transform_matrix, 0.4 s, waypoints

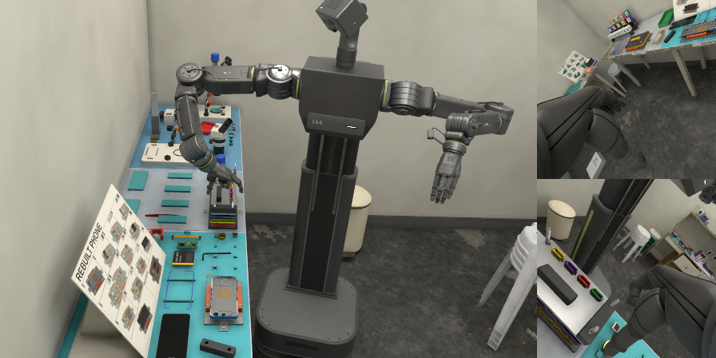R 297 -342 156, -6 0 -100, -42 91 2, 62, tips 7 -9 103, 16 29 60, 3 101 103, -12 101 97, -16 28 52. L 386 322 325, 0 0 -100, -97 25 0, 81, tips 13 10 103, 18 -89 104, 3 -90 105, -11 -90 102, -24 -88 86. Base. Camera 1705 22 1016, -86 -13 -48, -19 98 7
right matrix: -0.903 -0.424 -0.060 0.297 -0.425 0.905 -0.002 -0.342 0.055 0.023 -0.998 0.156; gripper: 0.062; thumb: 0.007 -0.009 0.103; index: 0.016 0.029 0.060; middle: 0.003 0.101 0.103; ring: -0.012 0.101 0.097; little: -0.016 0.028 0.052
left matrix: -0.255 -0.967 -0.001 0.386 -0.967 0.255 0.001 0.322 0.000 0.001 -1.000 0.325; gripper: 0.081; thumb: 0.013 0.010 0.103; index: 0.018 -0.089 0.104; middle: 0.003 -0.090 0.105; ring: -0.011 -0.090 0.102; little: -0.024 -0.088 0.086
base: 0.000 0.000 0.000

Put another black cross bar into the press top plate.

right matrix: -0.906 -0.420 -0.056 0.300 -0.420 0.907 -0.007 -0.341 0.054 0.018 -0.998 0.163; gripper: 0.060; thumb: 0.006 -0.007 0.103; index: 0.016 0.029 0.061; ring: -0.013 0.102 0.096
left matrix: -0.255 -0.967 -0.001 0.386 -0.967 0.255 0.000 0.322 0.000 0.001 -1.000 0.325
